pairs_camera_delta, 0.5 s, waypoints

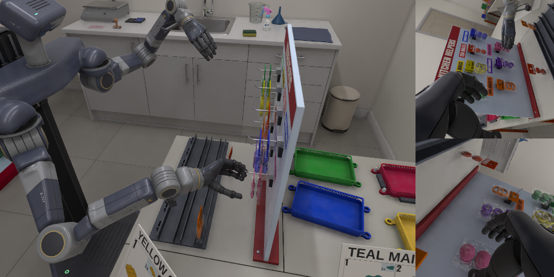R 95 143 849, 92 40 6, 20 -58 79, 63, tips 15 8 125, 21 85 126, 4 86 125, -13 86 122, -27 86 109. L -3 -329 1112, 59 71 39, -12 -41 91, 64, tips 15 -7 125, 21 -86 126, 4 -86 125, -12 -86 122, -27 -89 109. Base. Camera 788, 0 -80 -60

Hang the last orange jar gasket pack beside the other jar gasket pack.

R: position x=-124 y=+34 z=-10 rotation rx=+0.3 ry=-0.7 rz=+0.3 thumb thumb_x=+0 thumb_y=+0 thumb_z=+0 index index_x=+0 index_y=+0 index_z=+0 ring ring_x=+0 ring_y=+0 ring_z=+0 little little_x=+0 little_y=+2 little_z=+0 | L: position x=+0 y=+0 z=+0 grip=-1 thumb thumb_x=+0 thumb_y=+0 thumb_z=+0 index index_x=+0 index_y=+0 index_z=+0 middle middle_x=+0 middle_y=+0 middle_z=+0 ring ring_x=+0 ring_y=+0 ring_z=+0 | base forward=+0 left=+0 turn_left=+0.0
